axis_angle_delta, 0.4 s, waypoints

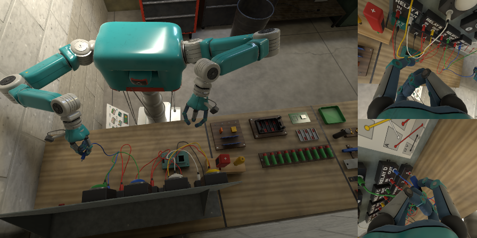R 526 -193 1117, 62 7 -78, -78 17 -60, 0, tips 0 22 80, 10 0 122, 0 -8 98, -11 0 123. L 424 249 1194, 58 -17 -80, 76 -24 60, 0, tips 0 -22 80, 15 0 123, 0 7 98, -15 0 123. Base. Camera 712 187 1860, -42 1 -91, 0 100 1

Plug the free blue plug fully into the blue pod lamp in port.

right position: -4.2 7.0 3.9; rotation: 0.26 -0.03 0.97 10.8; thumb: 0.0 0.2 0.5; index: -1.7 0.0 -1.0; middle: 0.0 -0.9 -1.1; ring: 1.7 0.0 -1.0
left position: 0.0 0.0 0.0; thumb: 0.0 -0.1 0.5; index: 0.0 0.0 0.0; middle: 0.0 0.9 -1.1; ring: 0.0 0.0 0.0
base: 0.0 0.0 0.0
